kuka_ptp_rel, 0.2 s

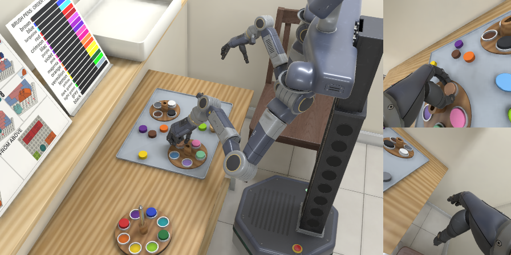R joints 6 12 33 119 16 -100 -33, 402 -342 118, 0 0 -100, 100 0 0, 96, tips 15 -12 123, 21 106 124, 4 106 125, -13 107 122, -28 104 102. L joints 50 47 -95 99 11 -82 75, 500 180 34, 0 0 -100, -92 -38 0, 31, tips 15 -24 124, 23 -70 125, 7 -69 126, -10 -43 56, -22 -42 51. Torso joints 557. Base. Camera 63 1384 1357, 22 -68 -70, -95 -31 0

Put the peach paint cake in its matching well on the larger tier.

L: PTP_REL {A1 -1.38, A2 0.70, A3 1.44, A4 0.76, A5 0.84, A6 -1.82, A7 -0.38}
L: GRIP(39.1)
L: SET_thumb({thumb_x 0.3, thumb_y 4.8, thumb_z 0.1})
L: SET_index({index_x -0.3, index_y -4.4, index_z 0.1})
L: SET_middle({middle_x 0.0, middle_y -4.8, middle_z 0.1})
L: SET_ring({ring_x 0.3, ring_y -0.2, ring_z 1.2})
